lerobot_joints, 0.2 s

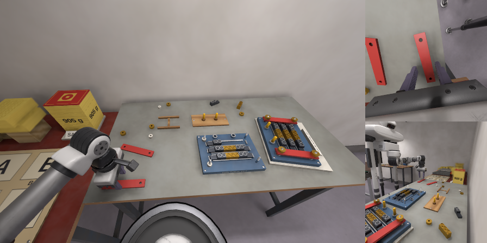R joints -107 88 82 141 85 96 61, 485 181 52, 1 0 -100, -100 10 -1, 45. Torso joints 609. Base. Camera 250 -12 553, 70 -11 -71, -15 -99 0
{"j1.pos": -106.7, "j2.pos": 88.2, "j3.pos": 82.2, "j4.pos": 141.4, "j5.pos": 85.5, "j6.pos": 96.1, "j7.pos": 60.8, "grip.pos": 41, "t1.pos": 609.2, "forward.pos": 0.0, "left.pos": 0.0, "turn_left.pos": 0.0}

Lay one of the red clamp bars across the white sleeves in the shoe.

{"j1.pos": -106.9, "j2.pos": 87.6, "j3.pos": 83.8, "j4.pos": 141.5, "j5.pos": 87.1, "j6.pos": 95.6, "j7.pos": 60.9, "grip.pos": 41, "t1.pos": 609.0, "forward.pos": -0.2, "left.pos": 0.1, "turn_left.pos": 0.0}
